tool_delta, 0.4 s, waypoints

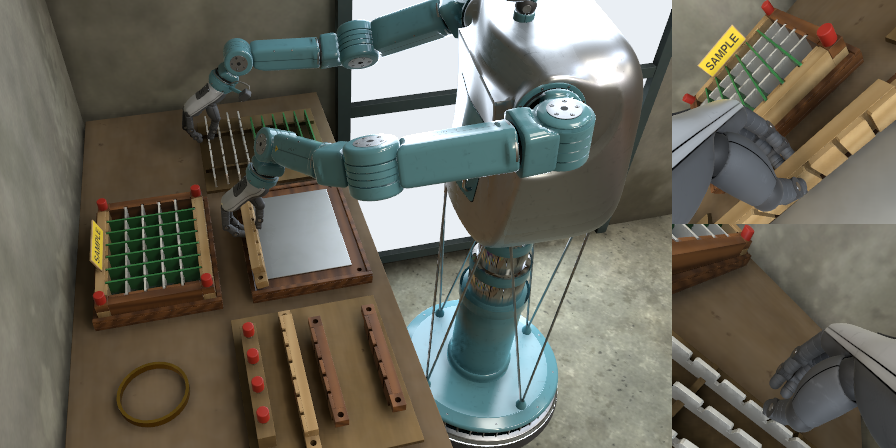R -327 994 1368, 0 100 0, -97 0 -23, 12, tips 15 33 124, 21 60 125, 4 60 125. L -188 1000 1051, 17 99 3, 96 -17 20, 19, tips 15 -30 124, 21 -64 125, 4 -64 125. Base. Camera 1065, 0 69 73, 100 0 0

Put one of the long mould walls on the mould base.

R500500500500500501501t500499500i500500500m500500500 L502496503500502500485t501485496i500509497m500506498 B499501500
